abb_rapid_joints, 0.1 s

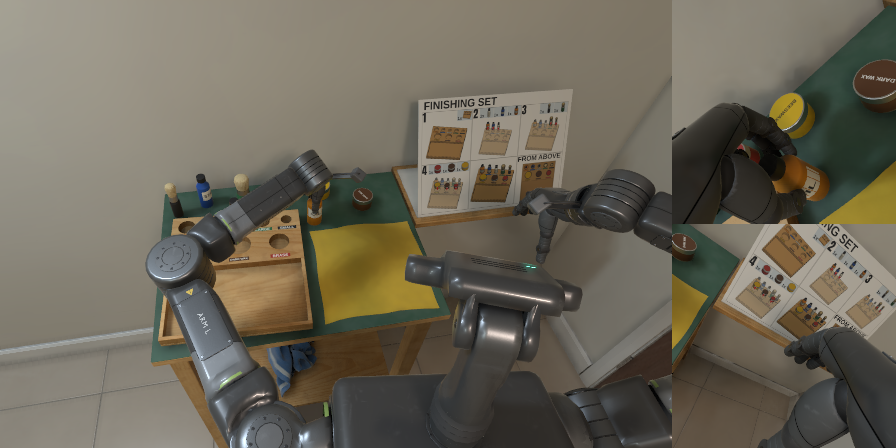R joints 6 126 33 125 105 -64 54, 423 -257 223, 0 0 -100, 100 0 0, 96, tips 15 -12 123, 21 106 124, 4 106 125, -13 107 122, -28 104 102. L joints 101 33 -83 85 60 -74 54, 658 151 68, 1 0 -100, -100 -2 -1, 30, tips 15 -23 124, 24 -67 126, 6 -68 125, -10 -40 63, -21 -39 57. Torso joints 168. Base. Camera -89 177 842, 66 -7 -75, -6 -100 5
T_ROB_R: MoveAbsJ [5.8,126.3,32.8,124.8,104.7,-63.5,53.9], vmax, fine, tool0;
T_ROB_R: g_MoveTo 96.0;
T_ROB_R: Set_thumb [15.0,-12.0,123.1];
T_ROB_R: Set_index [21.1,105.6,124.2];
T_ROB_R: Set_middle [4.0,106.3,125.3];
T_ROB_R: Set_ring [-12.5,106.7,121.6];
T_ROB_R: Set_little [-28.1,104.4,102.2];
T_ROB_L: MoveAbsJ [101.5,33.4,-82.9,84.7,60.2,-74.5,54.4], vmax, fine, tool0;
T_ROB_L: g_MoveTo 30.0;
T_ROB_L: Set_thumb [15.2,-22.6,124.3];
T_ROB_L: Set_index [24.1,-67.3,125.6];
T_ROB_L: Set_middle [6.2,-67.8,125.1];
T_ROB_L: Set_ring [-10.0,-40.3,63.3];
T_ROB_L: Set_little [-21.0,-39.1,57.0];
Set_torso [168.0];
Set_base [0.0,0.0,0.0];

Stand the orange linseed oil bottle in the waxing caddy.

T_ROB_L: MoveAbsJ [101.6,33.4,-82.8,84.8,60.2,-74.7,54.4], vmax, fine, tool0;
T_ROB_L: g_MoveTo 15.0;
T_ROB_L: Set_thumb [17.2,-43.6,119.3];
T_ROB_L: Set_index [22.1,-55.3,122.6];
T_ROB_L: Set_middle [6.2,-56.9,122.1];
T_ROB_L: Set_ring [-10.0,-40.3,60.3];
T_ROB_L: Set_little [-20.1,-39.1,55.2];
Set_base [-0.3,0.2,0.0];
